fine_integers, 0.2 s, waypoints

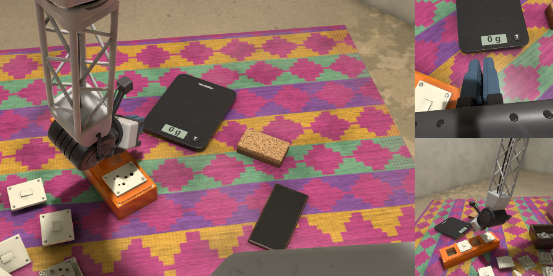R 814 270 127, 66 -49 -57, -50 -85 15, 4. Camera -11 212 1018, 66 -8 -75, -8 -100 3
81417,26956,12716,24267,-5592,12014,444

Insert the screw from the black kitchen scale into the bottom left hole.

75196,34185,13000,15984,-11578,12884,41
